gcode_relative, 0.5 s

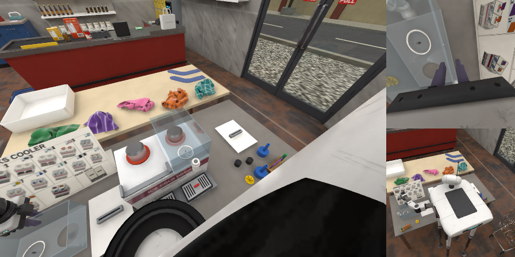R 632 479 95, 0 1 -100, 100 0 0, 24. Base. Camera 238 -40 742, 58 -34 -74, -51 -86 0

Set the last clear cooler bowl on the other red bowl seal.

G91 G1 X0.0 Y0.0 Z0.0 A0.0 B0.0 C0.0 S0.0
